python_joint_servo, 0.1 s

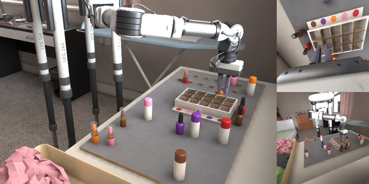R joints 25 96 -98 96 95 -81 -39, 738 204 113, 0 2 -100, -95 -31 -1, 13. Torso joints 634. Base. Camera 1224 -638 540, -69 59 -43, 65 76 0
arm.servo_j([0.441, 1.673, -1.708, 1.668, 1.663, -1.408, -0.677])
arm.gripper.move(0.013)
torso.move(0.634)
base.move(0.000, 0.000, 0.000)

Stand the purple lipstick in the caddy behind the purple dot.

arm.servo_j([0.544, 1.710, -1.672, 1.721, 1.701, -1.437, -0.727])
arm.gripper.move(0.044)
